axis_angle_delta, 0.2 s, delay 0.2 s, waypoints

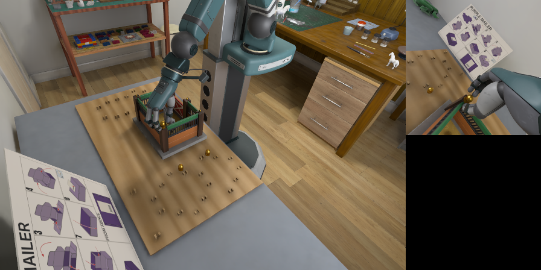R 239 -557 155, 1 -1 -100, 28 -96 1, 28, tips 15 25 124, 24 69 125, 6 68 125. Base. Camera 748 -786 653, -56 43 -70, 56 83 6

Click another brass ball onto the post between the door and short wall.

position: -0.1 0.1 2.4; rotation: 0.33 -0.66 0.67 0.2; gripper: 2.7; thumb: 0.0 0.0 0.0; index: 0.0 -0.1 0.0; middle: 0.0 0.0 0.0
base: 0.0 0.0 0.0
